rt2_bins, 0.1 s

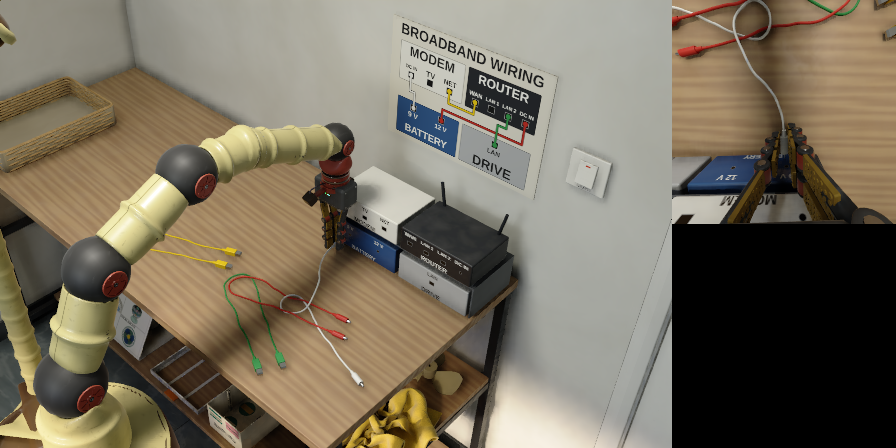R 693 255 56, 1 -1 -100, -34 94 -1, 11. Camera 24 -1048 1277, 36 69 -62, 89 -45 0

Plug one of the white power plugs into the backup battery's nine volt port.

0 129 129 128 129 128 129 255
